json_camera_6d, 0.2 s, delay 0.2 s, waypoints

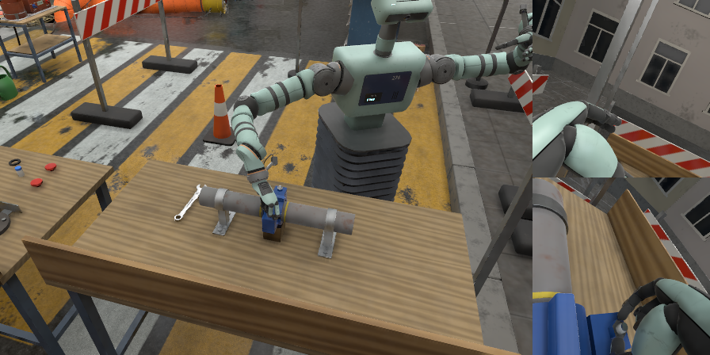R 12 116 1180, 2 81 59, 43 53 -73, 10, tips 9 23 91, 16 54 93, 5 38 53. L 727 -374 1149, -91 41 -7, -29 -51 81, 81, tips 13 10 103, 18 -89 104, 3 -89 105. Base. Camera 1760, 0 -79 -61
{"right": {"position": [0.012, 0.116, 1.180], "rotation": [0.903, -0.266, 0.338, 0.430, 0.530, -0.731], "gripper": 0.010, "thumb": [0.009, 0.023, 0.091], "index": [0.016, 0.054, 0.093], "middle": [0.005, 0.038, 0.053]}, "left": {"position": [0.727, -0.374, 1.149], "rotation": [-0.297, -0.756, -0.583, -0.290, -0.510, 0.809], "gripper": 0.081, "thumb": [0.013, 0.010, 0.103], "index": [0.018, -0.089, 0.104], "middle": [0.003, -0.089, 0.105]}, "base": [0.000, 0.000, 0.000]}

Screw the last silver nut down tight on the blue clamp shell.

{"right": {"position": [0.012, 0.116, 1.180], "rotation": [0.905, -0.262, 0.334, 0.424, 0.530, -0.734], "gripper": 0.016, "thumb": [0.013, 0.019, 0.091], "index": [0.014, 0.060, 0.092], "middle": [0.005, 0.037, 0.061]}, "left": {"position": [0.727, -0.374, 1.149], "rotation": [-0.298, -0.757, -0.582, -0.292, -0.508, 0.810], "gripper": 0.081, "thumb": [0.013, 0.010, 0.103], "index": [0.018, -0.089, 0.104], "middle": [0.003, -0.089, 0.105]}, "base": [0.000, 0.000, 0.000]}
